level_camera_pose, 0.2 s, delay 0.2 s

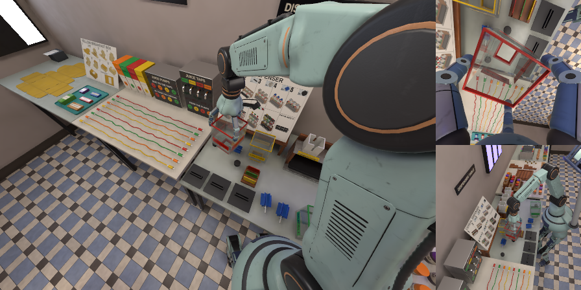R 42 436 411, -1 100 0, -64 0 -77, 123, tips 0 -70 147, 60 34 147, -61 34 147. Base. Camera 721, 0 81 58, 100 0 0
R511609353499600500436500423123t500500500i500500500m500500500 B500500500

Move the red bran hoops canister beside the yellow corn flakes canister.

R538600346500600500405500469109t500510501i484492502m516492503
